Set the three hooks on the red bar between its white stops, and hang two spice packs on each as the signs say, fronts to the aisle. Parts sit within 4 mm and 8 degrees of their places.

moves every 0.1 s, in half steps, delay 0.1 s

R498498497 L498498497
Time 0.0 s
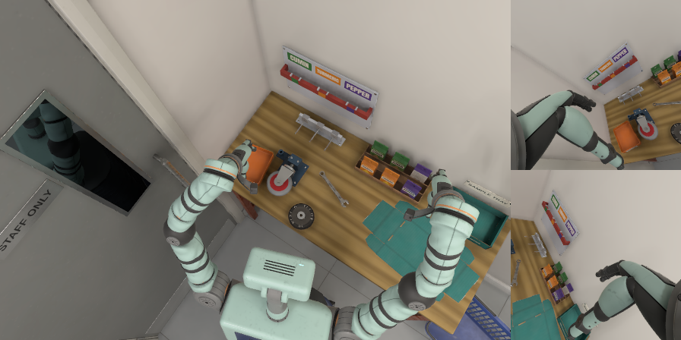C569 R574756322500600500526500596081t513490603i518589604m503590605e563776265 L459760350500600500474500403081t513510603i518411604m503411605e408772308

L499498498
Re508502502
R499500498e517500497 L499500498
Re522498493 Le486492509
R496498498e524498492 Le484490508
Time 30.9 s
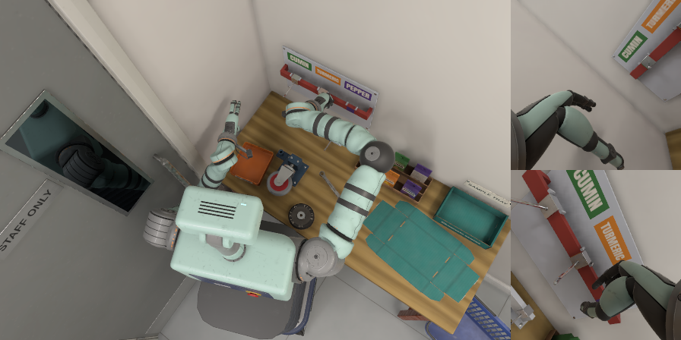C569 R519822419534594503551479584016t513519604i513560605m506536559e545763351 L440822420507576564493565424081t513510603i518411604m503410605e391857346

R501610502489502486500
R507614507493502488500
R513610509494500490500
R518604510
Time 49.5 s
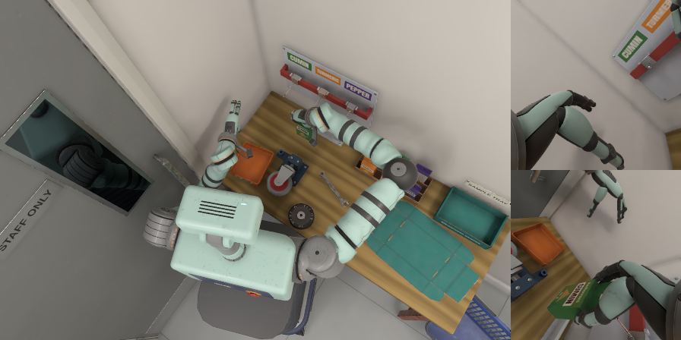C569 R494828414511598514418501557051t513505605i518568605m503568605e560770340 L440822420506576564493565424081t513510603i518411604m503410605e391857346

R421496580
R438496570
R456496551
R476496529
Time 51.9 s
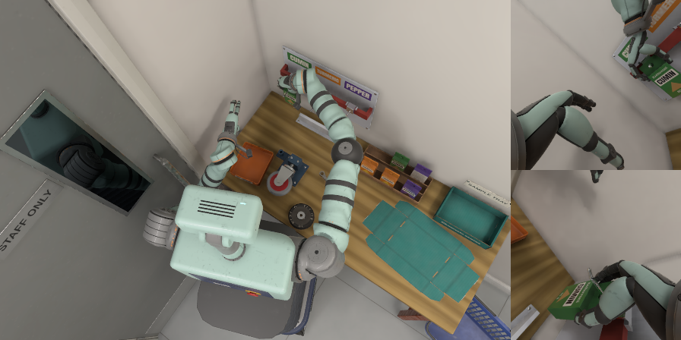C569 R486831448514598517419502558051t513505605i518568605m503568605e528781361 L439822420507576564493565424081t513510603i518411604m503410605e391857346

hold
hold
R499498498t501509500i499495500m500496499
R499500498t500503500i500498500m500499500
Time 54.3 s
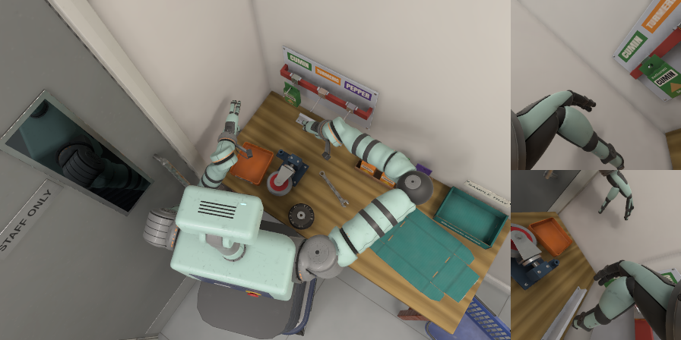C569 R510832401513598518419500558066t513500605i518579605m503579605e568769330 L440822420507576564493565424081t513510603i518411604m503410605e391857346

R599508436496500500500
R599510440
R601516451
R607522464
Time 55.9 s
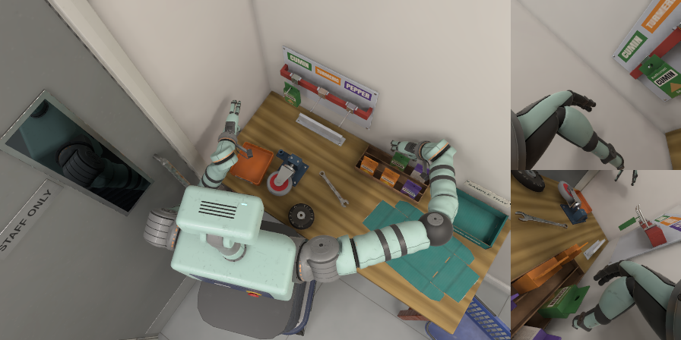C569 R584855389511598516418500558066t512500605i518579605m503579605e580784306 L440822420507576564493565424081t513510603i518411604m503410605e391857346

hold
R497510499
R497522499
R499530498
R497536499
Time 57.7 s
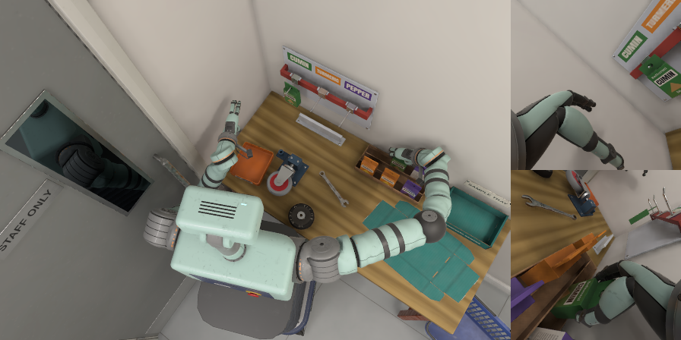C569 R584870389511598516418500558052t513506605i518571605m503572605e579793309 L440822420506576564493565424081t513510603i518411604m503410605e391857346

R498446497i500491499
R495426496t500511499
R494404494
R493390493
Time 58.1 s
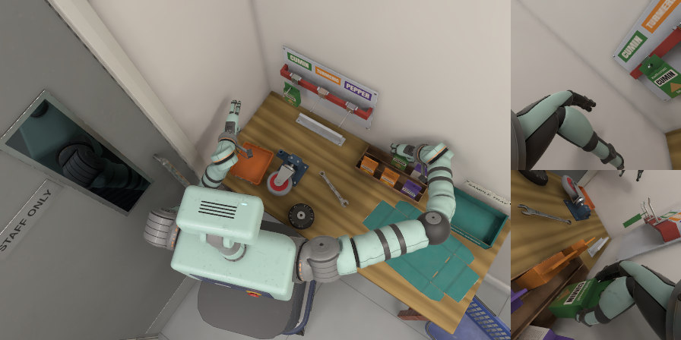C569 R584861389512598516418500558051t513507605i518571605m503571605e580787307 L440822420506576564493565424081t513510603i518411604m503410605e391857346

R490388492e498440478
R486396490e498450478
R472422482e499464472
R453450470
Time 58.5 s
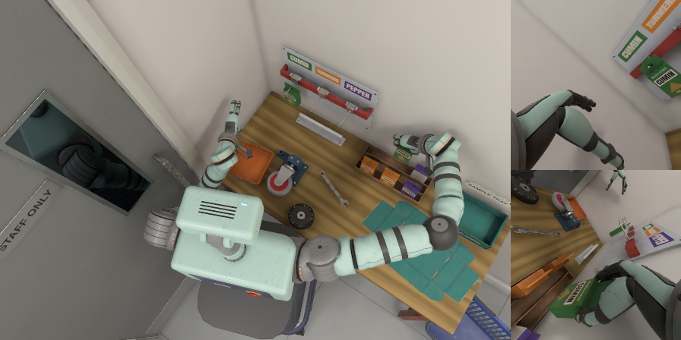C569 R583836387512598516419500558051t513507605i518570605m503571605e581774301 L440822420506576564493565424081t513510603i518411604m503410605e391857346

R429474455
R409490446
R396496452
R388496469
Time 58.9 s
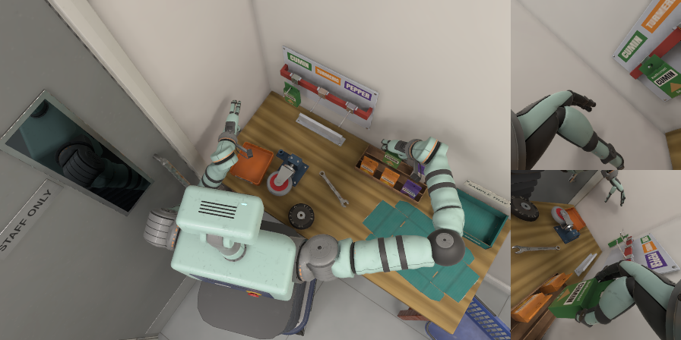C569 R569829378512598516419501558051t513507605i518570605m503571605e580768290 L440822420506576564493565424081t513510603i518411604m503410605e391857346

R385498501
R388498532
R393496555
R397496565
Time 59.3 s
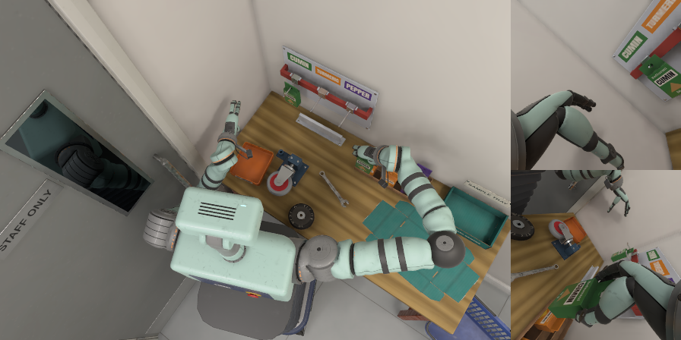C569 R545829378512598516419501558051t513507605i518570605m503571605e580768292 L439822420506576564493565424081t513510603i518411604m503410605e391857346

R400494567e481506602
R400494567
R400494567
R399494568
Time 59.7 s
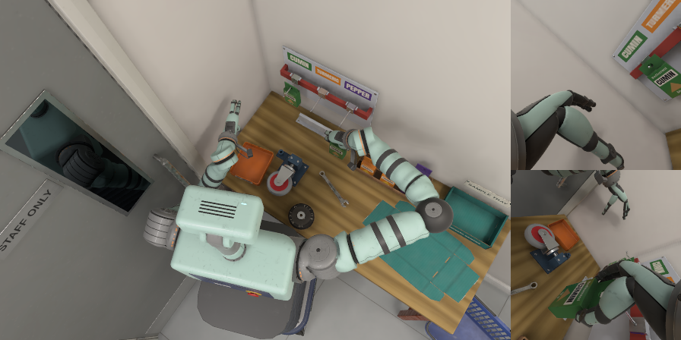C569 R523829393512598515418501558051t513507605i518570605m503571605e576769314 L440822420506576564493565424081t513510603i518411604m503410605e391856346

R402496569
R403496571
R405496574e425504592
R409496576
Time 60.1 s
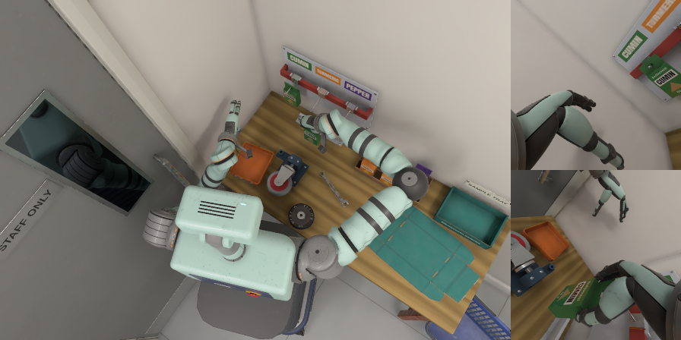C569 R504828406512598515418501558051t513507605i518570605m503571605e564772336 L440822420506576564493565424081t513510603i518411604m503410605e391857346

R414496578503502501500
R423494577
R439496564
R457498548
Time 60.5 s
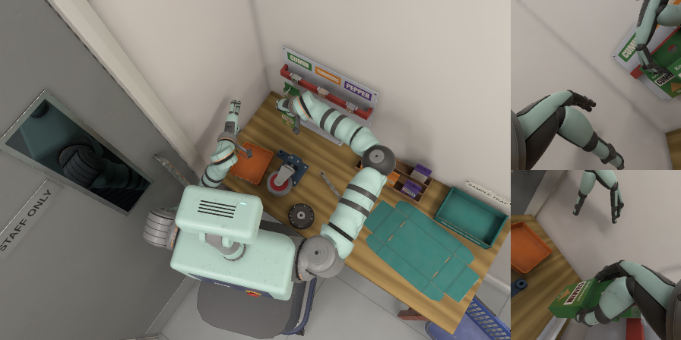C569 R482828426512598515419501558051t513507605i518570605m503571605e545773353 L439822420506576564493565424081t513510603i518411604m503410605e391857346

R477498527
R492498510
hold
R502496499
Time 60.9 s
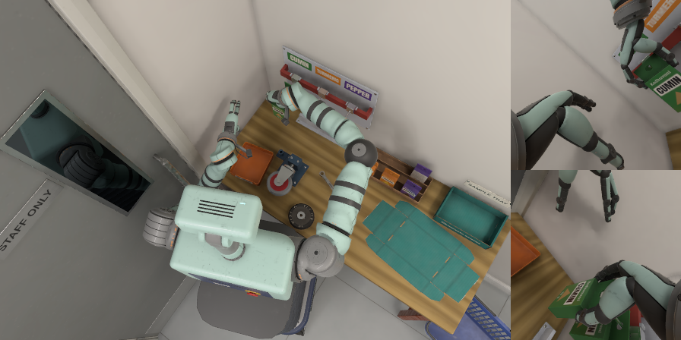C569 R476828433512598516419500559051t513507605i518570605m503571605e537775358 L439822420507576564493565424081t513510603i518411604m503410605e391857346

hold
hold
hold
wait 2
R502498496t501512499i499493500
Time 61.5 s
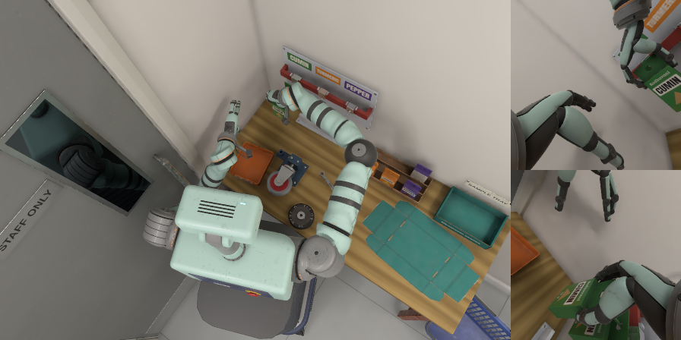C569 R476828433511598516419500559051t513507605i518570605m503571605e537775358 L439822420507576564493565424081t513510603i518411604m503410605e391857346

hold
R501496497
hold
hold
R507496507499498498500
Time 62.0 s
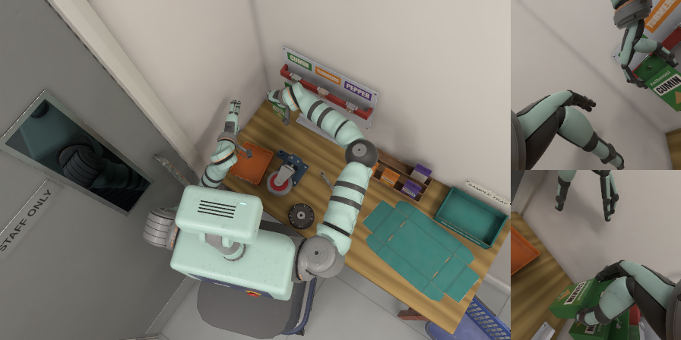C569 R476828433511598516419500559051t513507604i517571605m503571605e537775358 L439822420507576564493565424081t513510603i518411604m503410605e391857346

R513498518497498499500
R514500519
R517502520
R517504520
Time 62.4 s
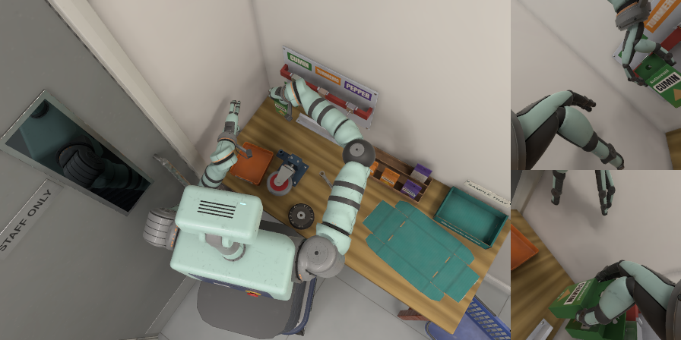C569 R478828436512598515418501558051t513507604i517571605m503571605e535777359 L439822420507576564493565424081t513510603i518411604m503410605e391857346

R515506517
R511506514
R508506509
R504502502
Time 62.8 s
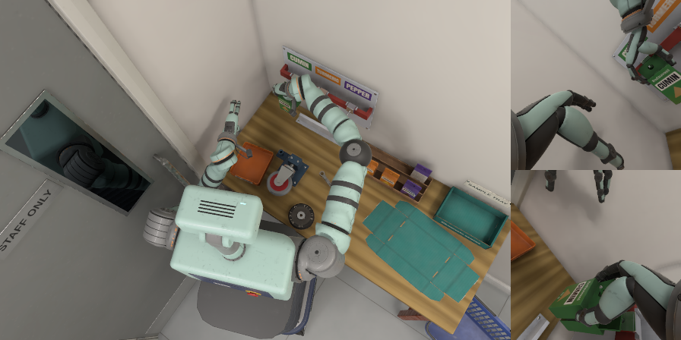C569 R482830441512598515418501558051t513507604i517571605m503571605e533780360 L439822420507576564493565424081t513510603i518411604m503410605e391857346

hold
hold
R501498497t500506500i500496500m500498500
Rt500499500i500499500m500499500
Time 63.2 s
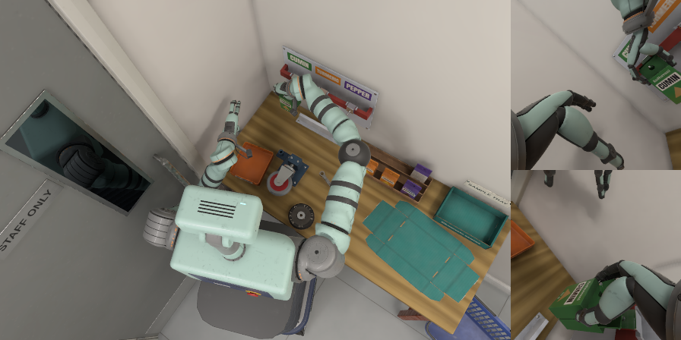C569 R482831442512598515418501558051t513507604i517571605m503571605e533780360 L439822420507576564493565424081t513510603i518411604m503410605e391857346

R499498498i500501500m500501500
R499496498t500499500i500502500m500502500
Rt500499500i500503500m500503500
R499494494t500498500i500503500m500503500
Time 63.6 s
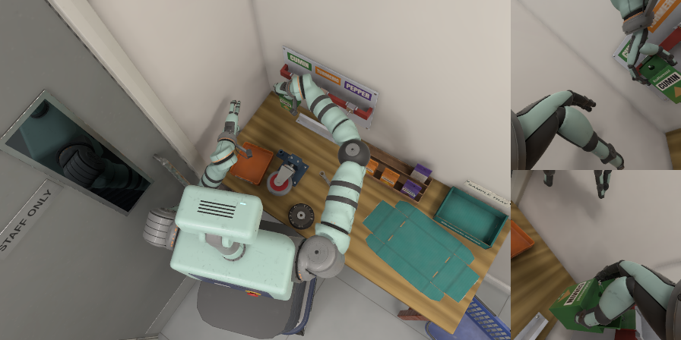C569 R482831442512598515418501558055t513505604i517573605m503572605e532780360 L439822420507576564493565424081t513510603i518411604m503410605e391857346

R493494485t500495500i500506500m500506500
R484496475
R473492453
R467490436
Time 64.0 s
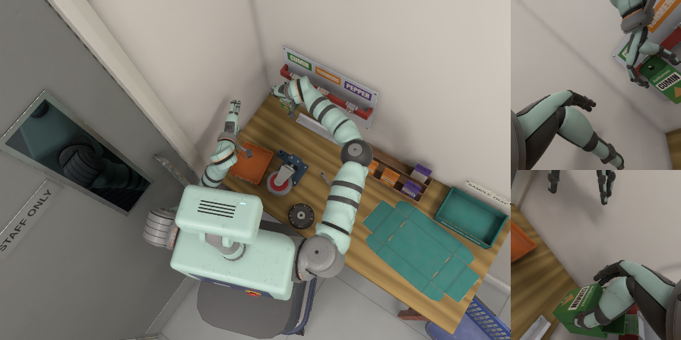C569 R480831438512598515418501558065t513501604i517578605m503578605e534779359 L439822420507576564493565424081t513510603i518411604m503410605e391857346

R483492431
R506494430498498501500
R545500432497498502500
R576504433495500503500
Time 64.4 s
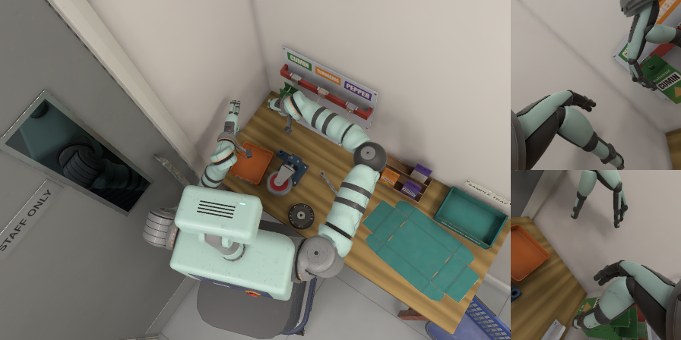C569 R478829423511598515418501557066t513500604i517579605m503579605e543774355 L439822420507576564493565424081t513510603i518411604m503410605e391857346

R593506434495500503500e582492435
R600506433495500503500
R600508430494500501500
R598508431494500501500
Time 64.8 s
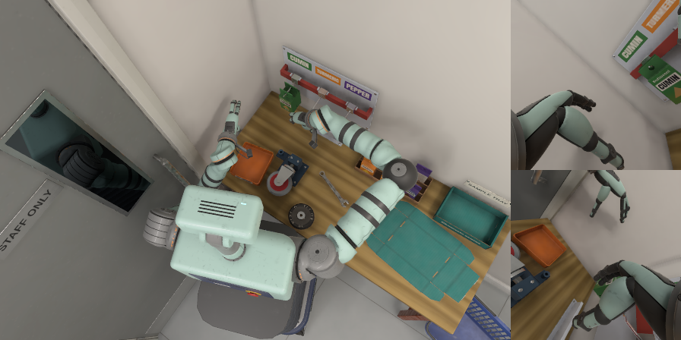C569 R499831409509599513418500557066t513500604i517579605m503579605e560773341 L440822420507576564493565424081t513510603i518411604m503410605e391857346

R598506434495500503500
R600508433495500503500
R601510435494500501500
R600514437494500501500
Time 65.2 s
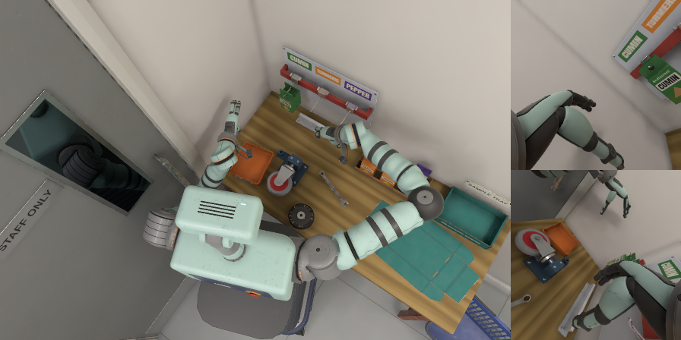C569 R521834395507599510418500558066t513500604i517579605m503579605e574773321 L440822420507576564493565424081t513510603i518411604m503410605e391857346

R602528448495500503500
R601544465
R592558485496500500500
R580564499496500500500
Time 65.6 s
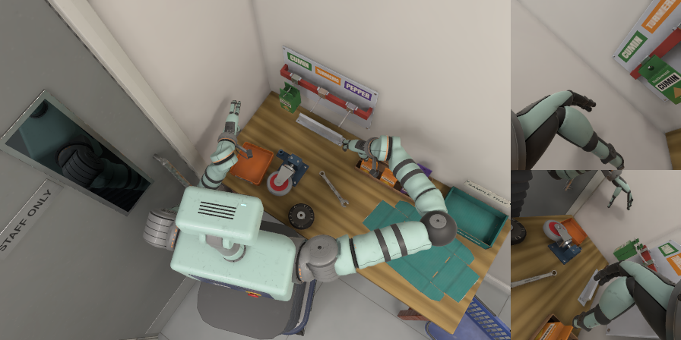C569 R543842385504600507418500557066t513500604i517579605m503579605e580775305 L440822420507576564493565424081t513510603i518411604m503410605e391857346

R561558507
R544544506498500501500
R523524502
R507506500
